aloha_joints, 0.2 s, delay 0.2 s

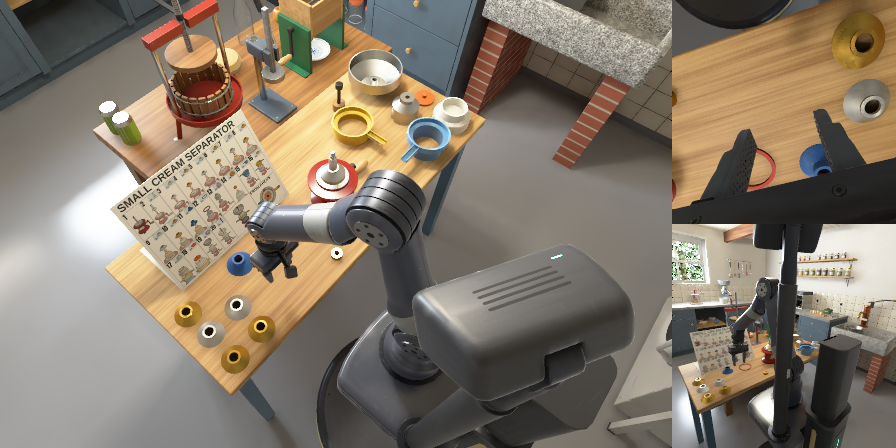R joints -11 26 103 0 50 12, 428 73 138, 1 0 -100, 1 100 0, 54. Torso joints 481. Base. Camera 17 348 1155, 33 -39 -86, -76 -65 1
[-0.195, 0.450, 1.804, -0.002, 0.881, 0.205, 0.49, 0.481, 0.000, 0.000, 0.000]

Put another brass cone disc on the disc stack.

[-0.448, 0.544, 1.827, 0.005, 0.762, 0.452, 0.49, 0.481, 0.000, 0.000, 0.000]
